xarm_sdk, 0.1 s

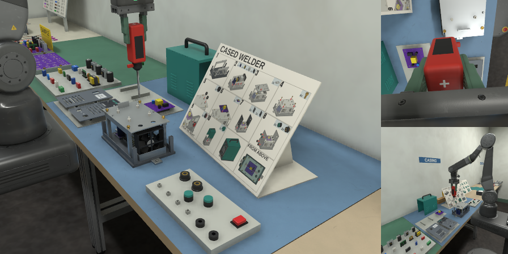R 419 23 1101, 1 0 -100, -100 0 -1, 42. Base. Camera -54 -946 1339, 51 74 -44, 82 -57 0
arm.set_servo_cartesian([419.5, 22.6, 1100.9, -179.7, 0.1, -89.8])
arm.set_gripper_position(322)
base.move(0.0, 0.0, 0.0)

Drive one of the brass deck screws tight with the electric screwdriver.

arm.set_servo_cartesian([419.5, 22.0, 1094.6, -179.7, 0.1, -89.8])
arm.set_gripper_position(11)
